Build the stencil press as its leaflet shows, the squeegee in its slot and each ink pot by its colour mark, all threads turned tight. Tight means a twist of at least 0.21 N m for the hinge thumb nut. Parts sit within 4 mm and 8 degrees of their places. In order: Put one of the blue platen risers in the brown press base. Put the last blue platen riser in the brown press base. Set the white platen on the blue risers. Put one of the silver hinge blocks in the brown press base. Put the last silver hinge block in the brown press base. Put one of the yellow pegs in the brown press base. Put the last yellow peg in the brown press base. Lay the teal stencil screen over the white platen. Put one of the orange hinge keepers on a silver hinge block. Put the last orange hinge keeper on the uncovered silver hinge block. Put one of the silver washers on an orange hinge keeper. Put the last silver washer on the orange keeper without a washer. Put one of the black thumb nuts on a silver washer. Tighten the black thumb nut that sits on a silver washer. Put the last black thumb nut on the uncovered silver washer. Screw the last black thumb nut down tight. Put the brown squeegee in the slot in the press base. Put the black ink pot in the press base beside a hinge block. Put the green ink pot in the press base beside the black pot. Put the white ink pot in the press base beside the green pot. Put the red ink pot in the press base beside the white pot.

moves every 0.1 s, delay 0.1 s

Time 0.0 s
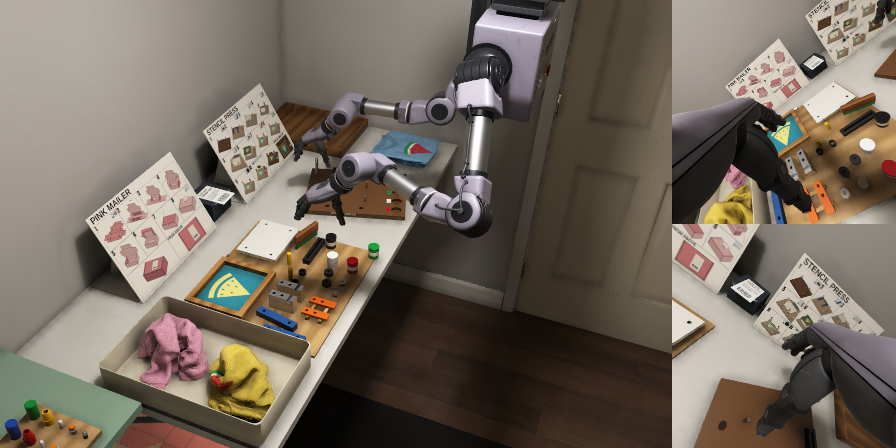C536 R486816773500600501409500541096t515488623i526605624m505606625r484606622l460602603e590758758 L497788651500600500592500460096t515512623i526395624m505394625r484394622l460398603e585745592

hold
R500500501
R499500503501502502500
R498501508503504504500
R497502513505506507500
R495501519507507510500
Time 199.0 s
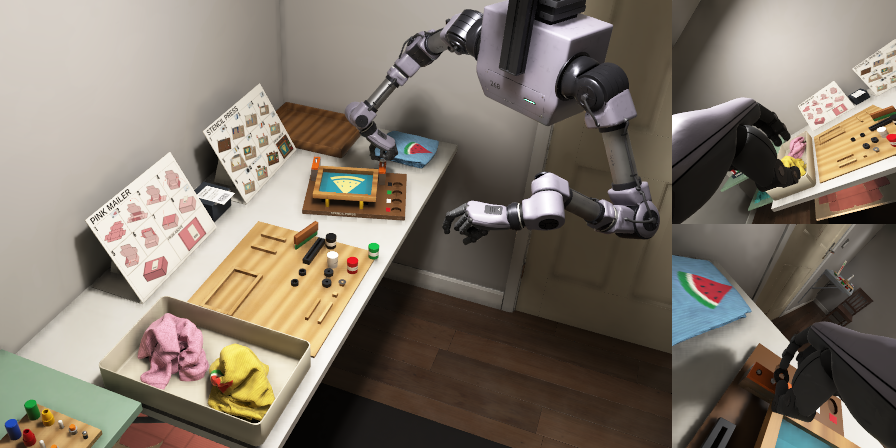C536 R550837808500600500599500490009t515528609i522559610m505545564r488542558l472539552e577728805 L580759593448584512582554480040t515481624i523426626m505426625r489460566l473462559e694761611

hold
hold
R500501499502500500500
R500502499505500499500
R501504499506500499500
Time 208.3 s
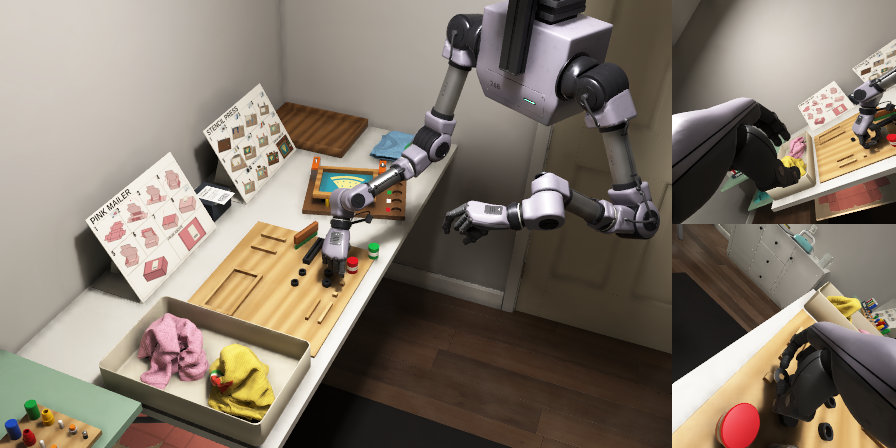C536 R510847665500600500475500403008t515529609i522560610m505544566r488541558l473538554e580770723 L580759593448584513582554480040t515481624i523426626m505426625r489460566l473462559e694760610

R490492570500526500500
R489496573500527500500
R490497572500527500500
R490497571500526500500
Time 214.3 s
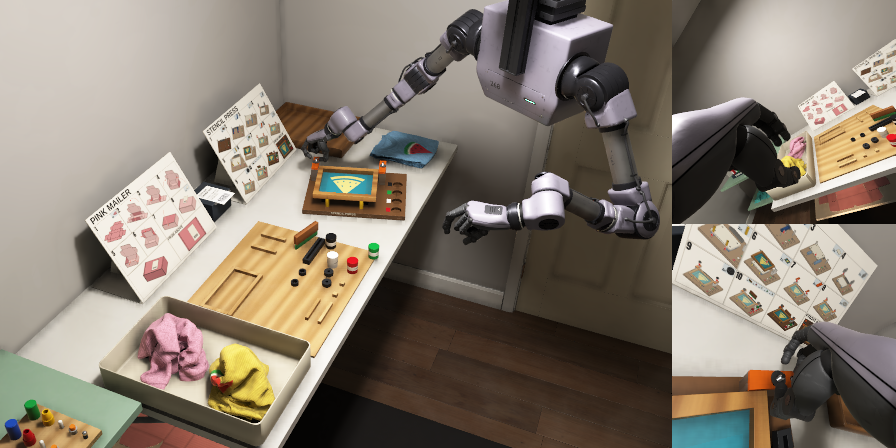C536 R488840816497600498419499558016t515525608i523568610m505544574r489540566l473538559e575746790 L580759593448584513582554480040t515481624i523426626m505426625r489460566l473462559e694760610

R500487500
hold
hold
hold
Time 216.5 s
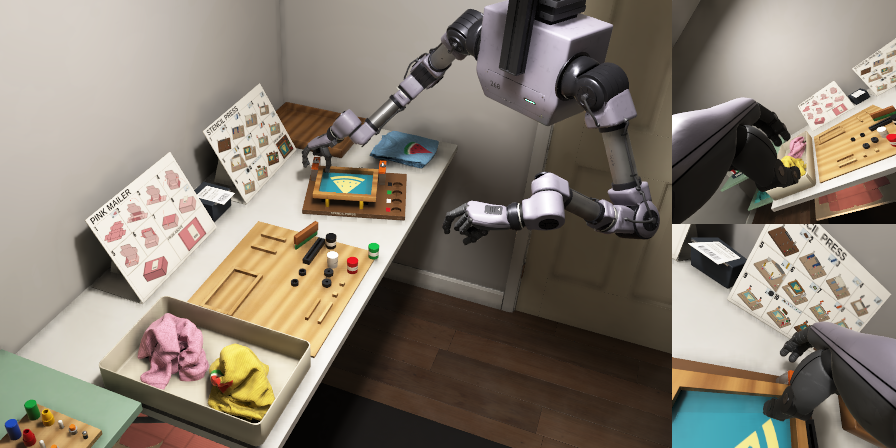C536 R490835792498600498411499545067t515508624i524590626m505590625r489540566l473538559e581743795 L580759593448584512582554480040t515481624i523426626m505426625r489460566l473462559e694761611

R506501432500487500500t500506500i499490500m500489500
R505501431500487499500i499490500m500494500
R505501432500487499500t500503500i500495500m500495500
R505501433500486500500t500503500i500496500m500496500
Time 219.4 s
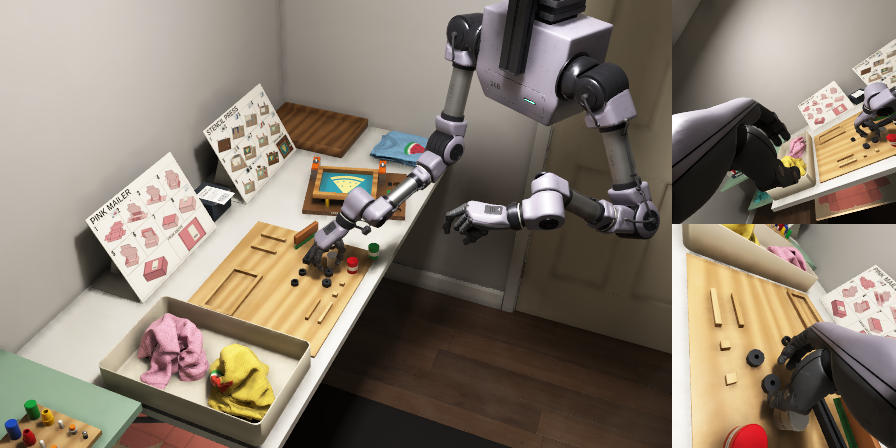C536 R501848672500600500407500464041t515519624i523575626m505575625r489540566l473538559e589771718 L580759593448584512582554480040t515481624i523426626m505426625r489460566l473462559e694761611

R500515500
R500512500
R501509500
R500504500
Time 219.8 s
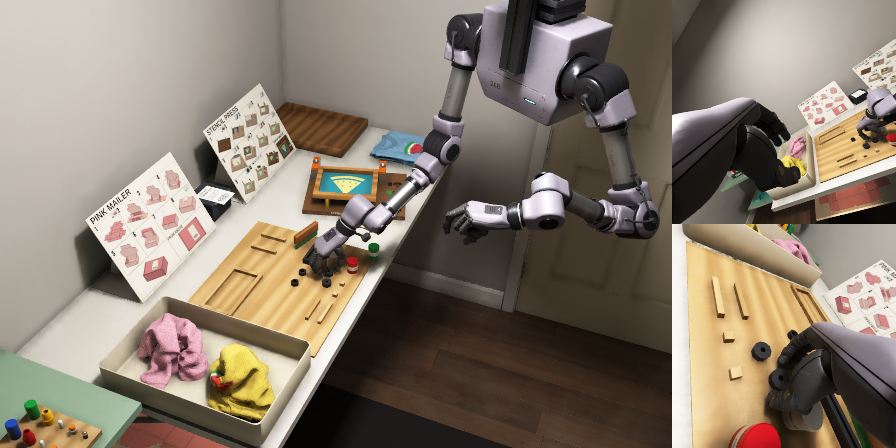C536 R501855672500600500407500464041t515519624i523575626m505575625r489540566l473538559e586770717 L580759593448584512582554480040t515481624i523426626m505426625r489460566l473462559e694761611

hold
hold
R500500500t500502500i500497500m500498500
Rt500505500i499494500m500495500
Rt500508500i499491500m500491500
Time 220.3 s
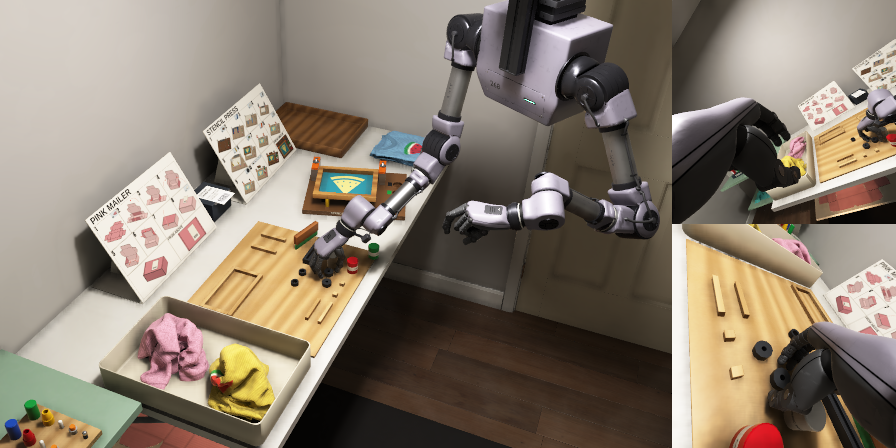C536 R501855672500600500407500464038t515520624i523573626m505573625r489540566l473538559e585770717 L580759593448584512582554480040t515481624i523426626m505426625r489460566l473462559e694761611

Rt500510500m500490500
Rt500509500i499493500m500495500
Rt500499500i500497500m500499500
Rt500504498i500496498m500497498
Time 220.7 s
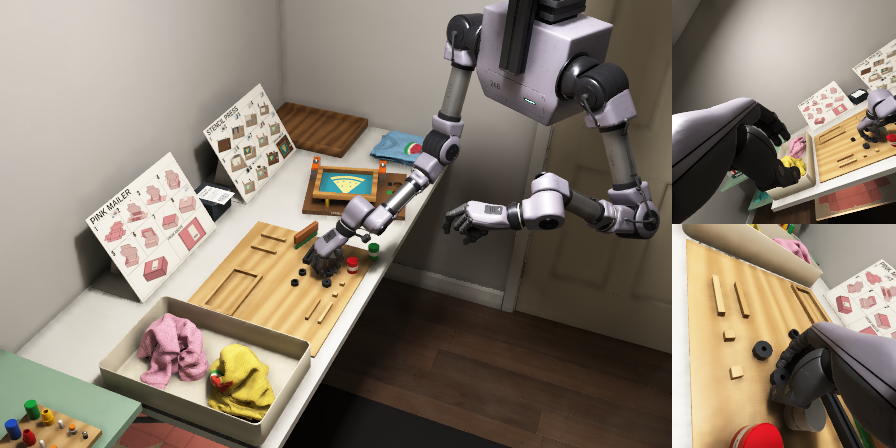C536 R501855672500600500407500464024t515527625i522566626m505566626r489540566l473538559e585770717 L580759593448584512582554480040t515481624i523426626m505426625r489460566l473462559e694761611

Rt501510497i500494498m500495498r500500497l500500497
Rt501509498i500497499m500497499
Rt501509498i500496499m500497499r500500497
Rt501509498i500495499m500496499r500500497l500500498
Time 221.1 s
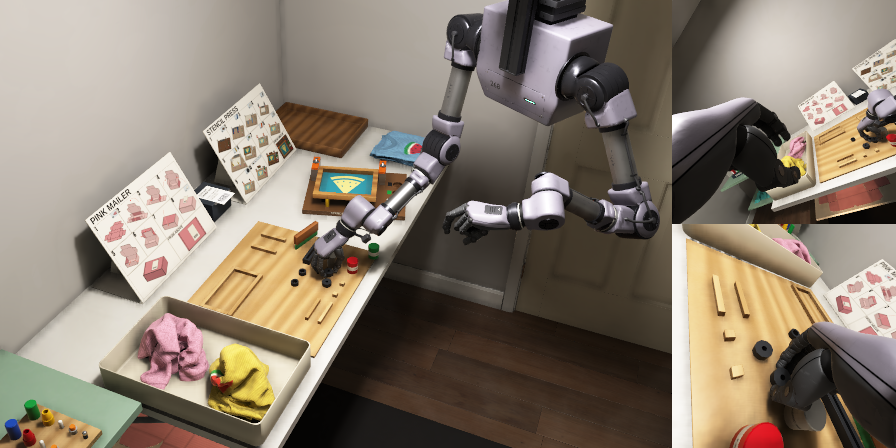C536 R501855672500600500407500464023t515527624i522565626m505565625r489540563l473538557e585770717 L580759593448584512582554480040t515481624i523426626m505426625r489460566l473462559e694761611

Rl500500498
Rr500500497l500500498
R500498500m500496498r500501497l500501498
R500490500500498500500
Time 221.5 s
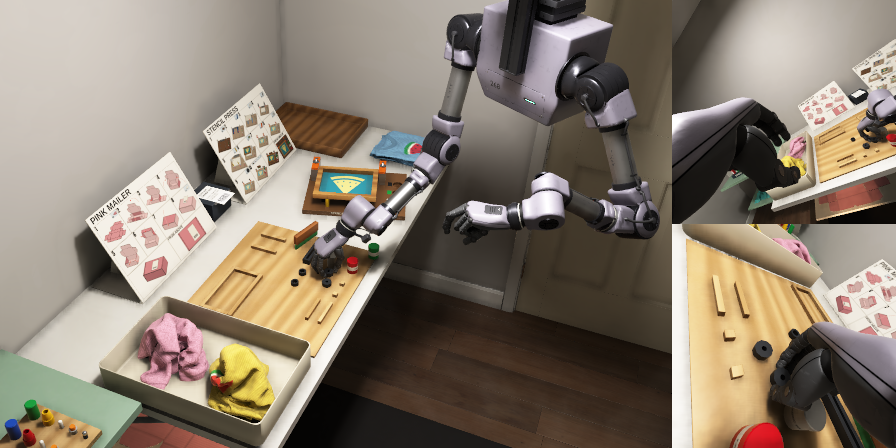C536 R501855672500600500407500464023t515527624i522565626m505565625r489540560l473538555e585770717 L580759593448584512582554480040t515481624i523426626m505426625r489460566l473462559e694761611

R500480501500494500500r500501497l500501498
R500469503501485500500
R502463506501476500500
R504459512500469500500t501511497i500494498r500501499l500501499
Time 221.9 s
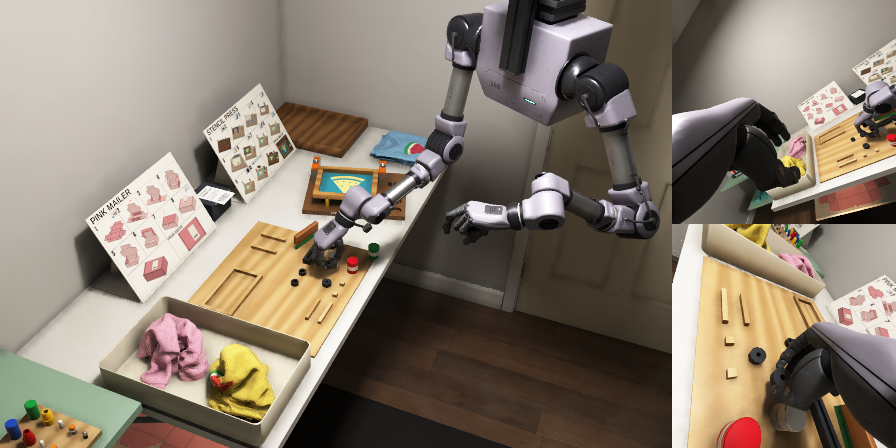C536 R501846673500600500413500451023t515527624i522565626m505565625r488542556l473539552e589771720 L580759593448584513582554480040t515481624i523426626m505426625r489460566l473462559e694760610

R507458520500464500500t501512497m500495498l500501499
R511464529500463499500t501513497i499493498m500494498l500501499
R514471536500462499500
R517482543500462499500
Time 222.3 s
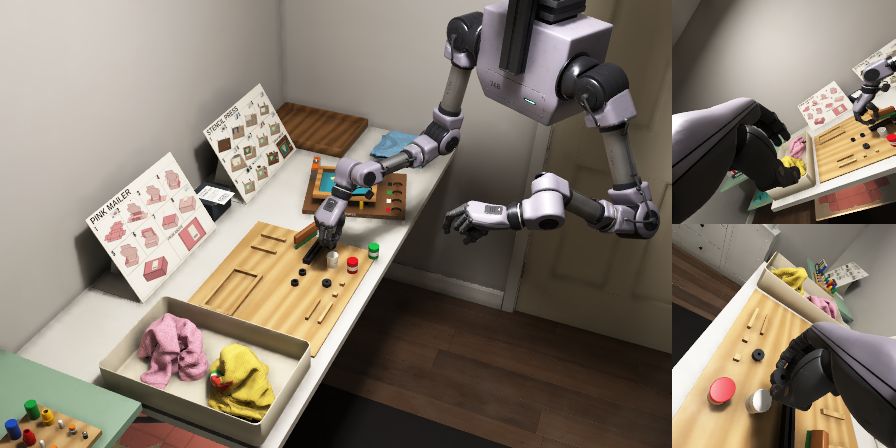C536 R504832680499600501441500419022t515527624i522565625m505565625r488543556l472540551e588772736 L580759593448584513582554480040t515481624i523426626m505426625r489460566l473462559e694760610

R518490546499463499500
R518496547499464498500
R517499548500464498500
R517500549500463499500
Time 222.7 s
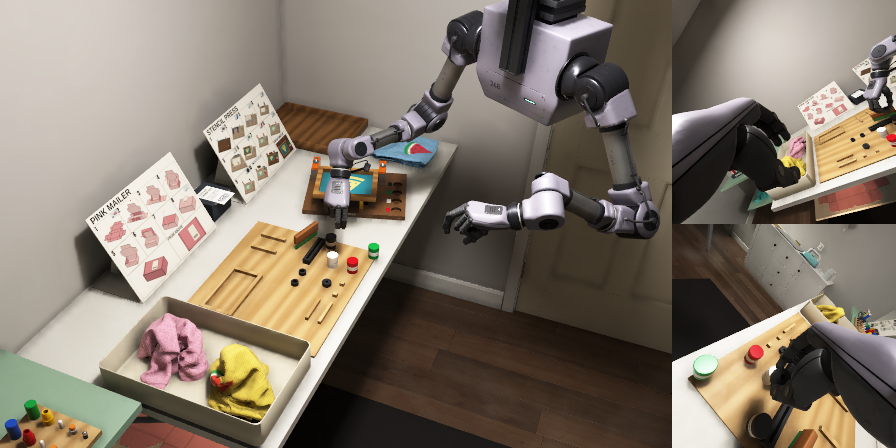C536 R512826700499600500496500400022t515527624i522565625m505565625r488543556l472540551e581766761 L580759593448584513582554480040t515481624i523426626m505426625r489460566l473462559e694760610

R518500548500464499500
R518501549500463499500
R518501549501463498500
R517500548501464498500
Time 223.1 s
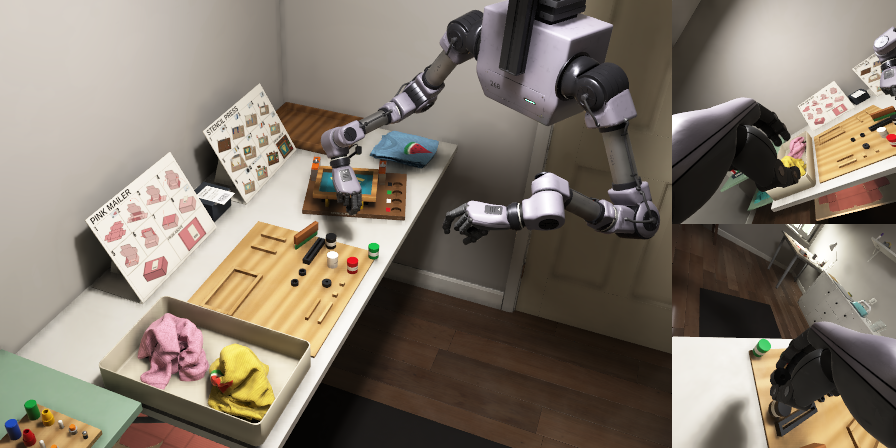C536 R519826719499600499546500411022t515527624i522565625m505565625r488543556l472540551e573756776 L580759593448584513582554480040t515481624i523426626m505426625r489460566l473462559e694760610

R518500549501464499500
R517501546501466499500
R516501542501469499500
R512501534501475499500
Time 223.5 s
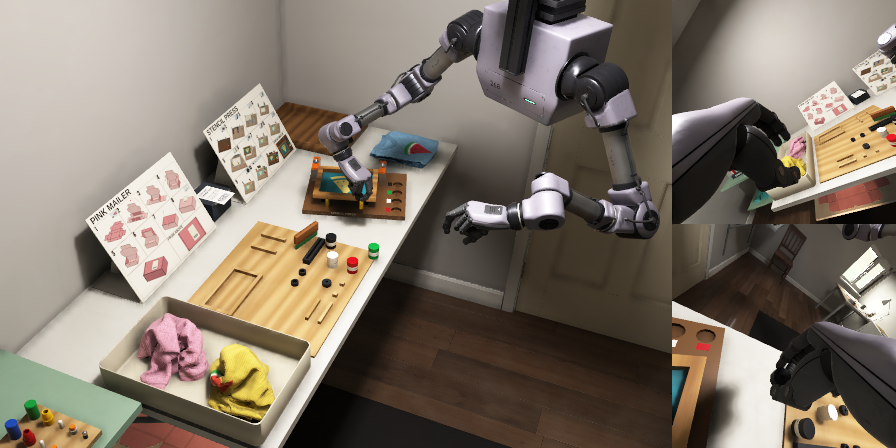C536 R527826738500600499583500444022t515527624i522565625m505565625r488543556l472540551e571751783 L580759593448584513582554480040t515481624i523426626m505426625r489460566l473462559e694760610

R508500526501482500500
R504500514501490500500
Rt501508498i500495499m500496499
hold
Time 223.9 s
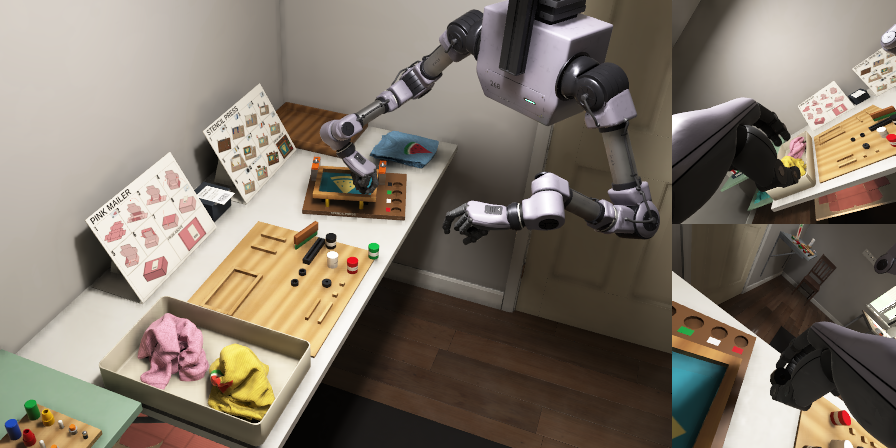C536 R530826747500600500593500464022t515527624i522565625m505565625r488543556l472540551e572749786 L580759593448584513582554480040t515481624i523426626m505426625r489460566l473462559e694760610

hold
B500500499
B495493491
B487481476
R500500504 B476468459
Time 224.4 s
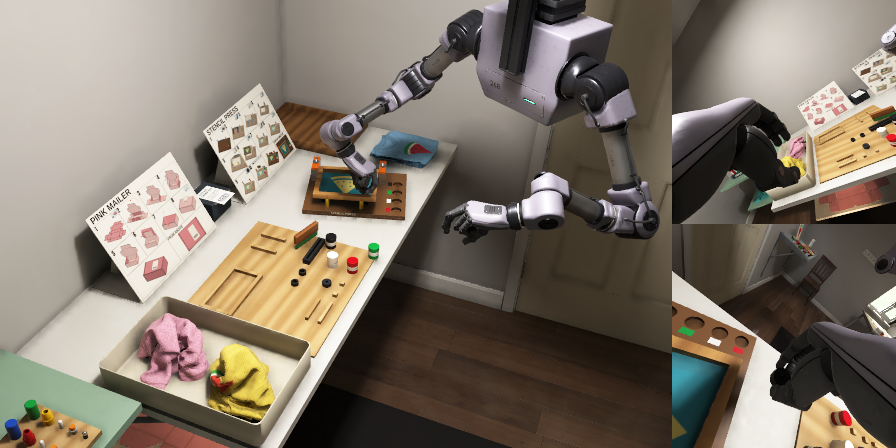C536 R530826747500600500593500463023t515527624i522565626m505565625r488543556l472540551e572749787 L579759594448584513582554479040t515481624i523426626m505426625r489460566l473462559e693761611

B469459446
B466454441
B467455442
B471461450
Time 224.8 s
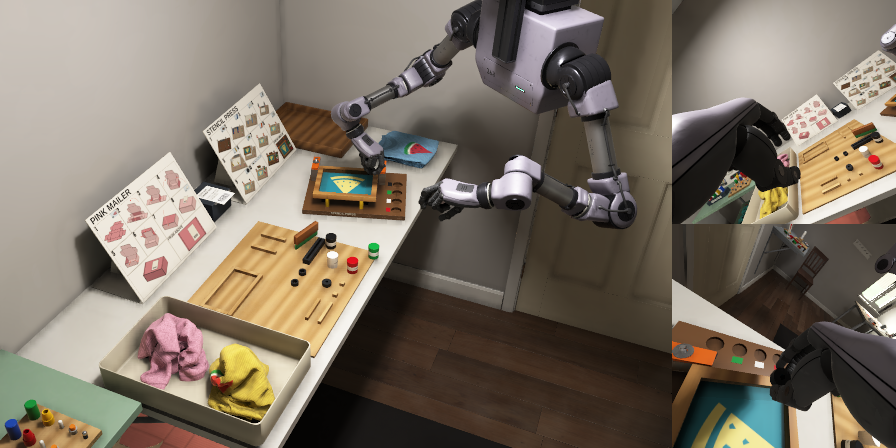C536 R539826782500600500587500451023t515527624i522565626m505565625r488543556l472540551e586749815 L566759623450584520578553468040t515481624i523426626m505426625r489460566l473462559e682761624

B478471462
B488485480
hold
hold
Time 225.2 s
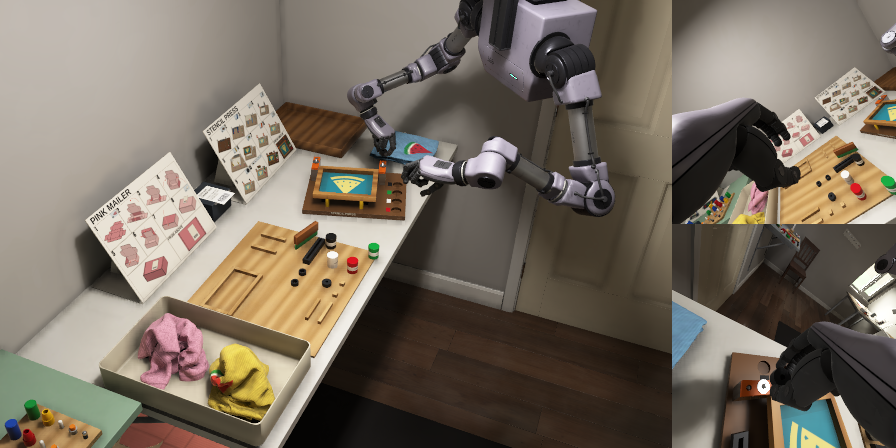C536 R550826810500600500581500441023t515527624i522565626m505565625r488543556l472540551e601749836 L559760649453584525574553460040t515481624i523426626m505426625r489460566l473462559e674761635

hold
hold
hold
R500501500
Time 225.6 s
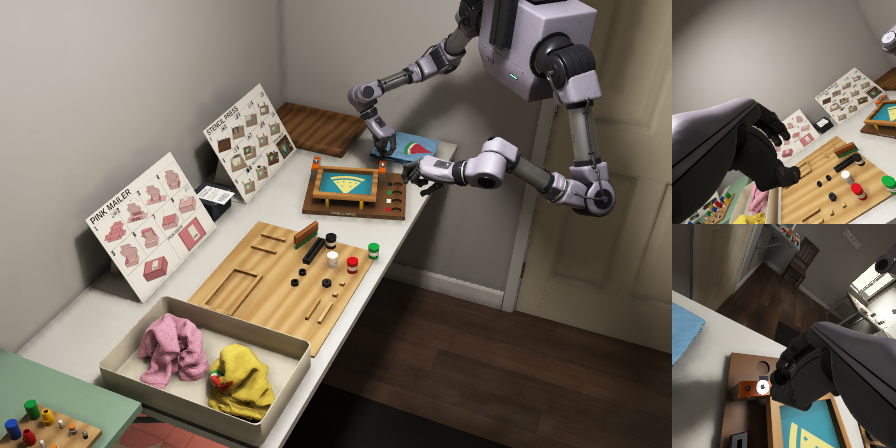C536 R550826808500600500581500441023t515527624i522565626m505565625r488543556l472540551e600749835 L559759647453584525574554460040t515481624i523426626m505426625r489460566l473462559e674761635

R500506501
R500511501
R500514501
R500513502
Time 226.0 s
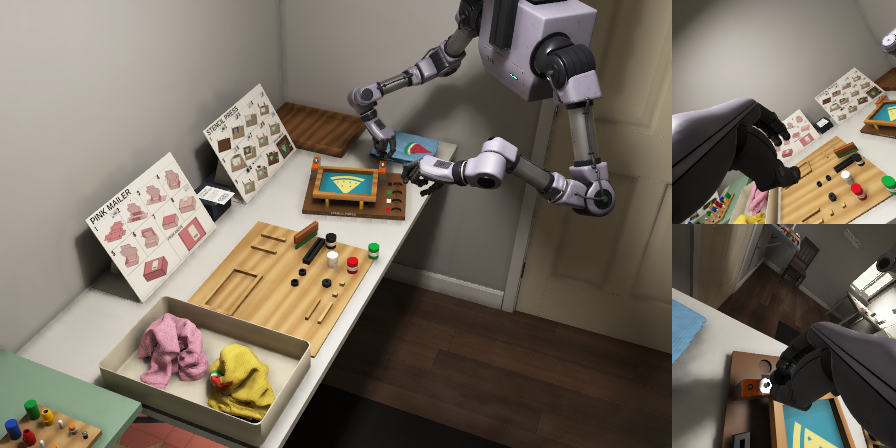C536 R550829809500600500581500441023t515527624i522565626m505565625r488543556l472540551e600750834 L559759647453584525574554460040t515481624i523426626m505426625r489460566l473462559e674761635

R500508501
hold
hold
hold
hold
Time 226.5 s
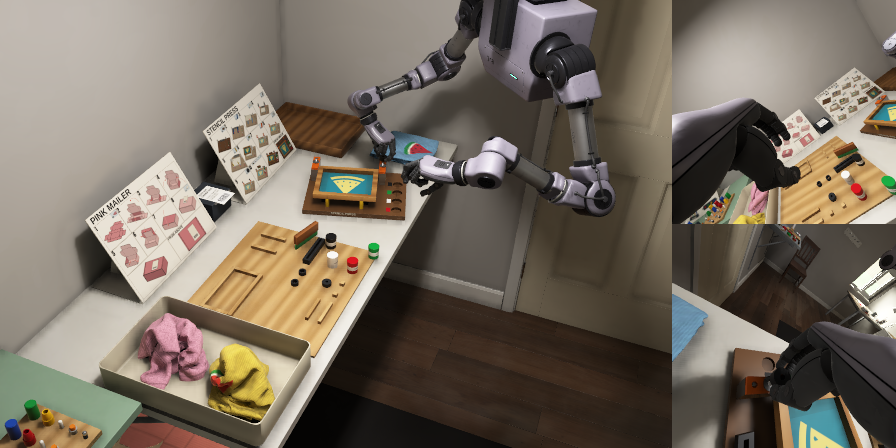C536 R550832809500600500581500441023t515527624i522565626m505565625r488543556l472540551e600753831 L559759648453584525574554460040t515481624i523426626m505426625r489460566l473462559e674761635

R501501500
R501502500501500499500
R501504500
R500505500
R500506500
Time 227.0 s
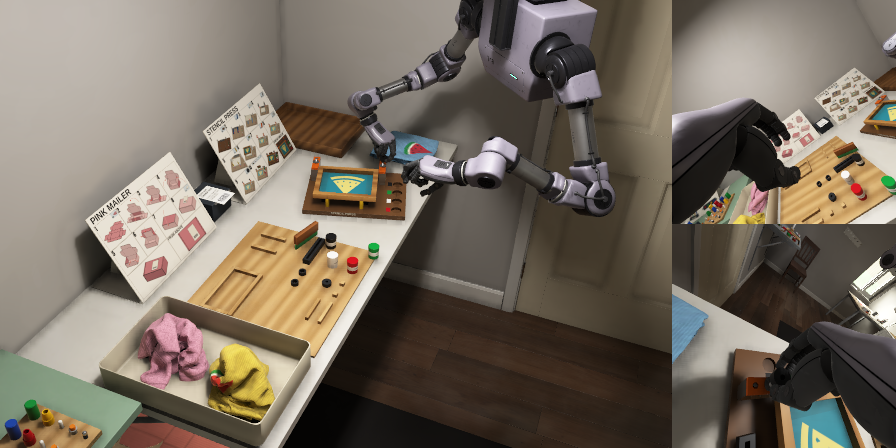C536 R550833809501600501581500441023t515527624i522565626m505565625r488543556l472540551e600754830 L559759647453584525574554460040t515481624i523426626m505426625r489460566l473462559e674761635

R500506500
R500506500
R500506500
R500505500
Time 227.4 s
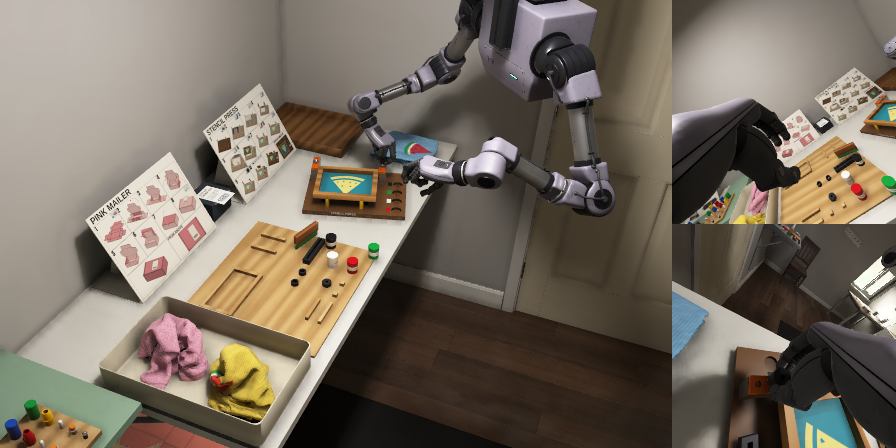C536 R550836809501600501581500441023t515527624i522565626m505565625r488543556l472540551e600755828 L559759647453584525574554460040t515481624i523426626m505426625r489460566l473462559e674761635

hold
R500500500t500511497i500494498m500495498
Rt500512497
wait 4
R501500499500524500500t501508498i500495499m500496499
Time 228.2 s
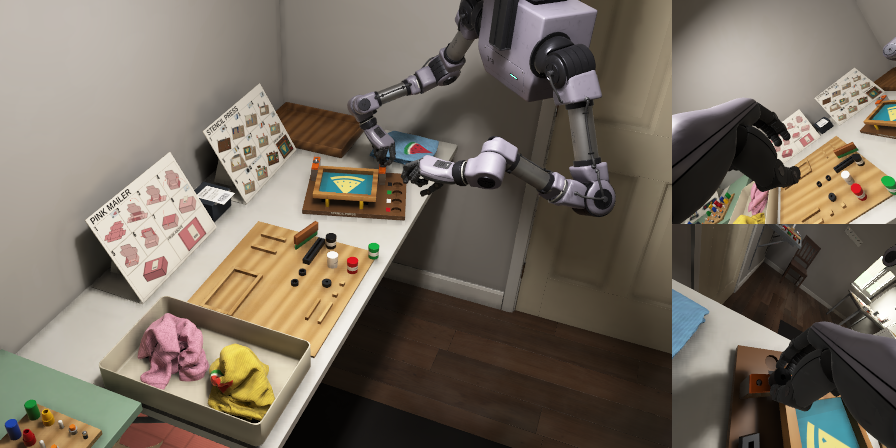C536 R550836809501600501581500441022t515527624i522565625m505565625r488543556l472540551e600756827 L559759648453584525574554460040t515481624i523426626m505426625r489460566l473462559e674761635

R501501499500548500500
R501500500500559500500t501510498m500497499
R500500499499561501500t502511497i500494498m500496498
R500500500499562501500t502513497m500495498
